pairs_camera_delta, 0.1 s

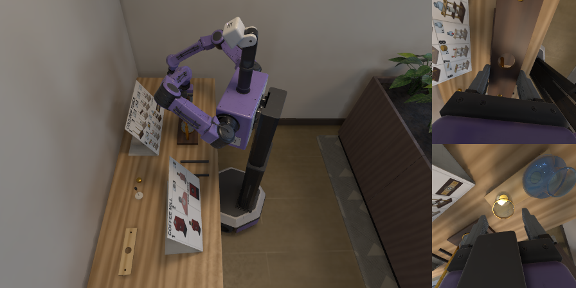R -285 -408 1829, -4 60 80, 37 -73 57, 76. L -182 -248 1549, -4 60 80, 100 1 4, 57. Base. Camera 2109, 4 -60 -80

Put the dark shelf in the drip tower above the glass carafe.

R: position x=+0 y=+0 z=+0 | L: position x=+0 y=+4 z=+5 grip=-11 | base forward=+0 left=+0 turn_left=+0.0
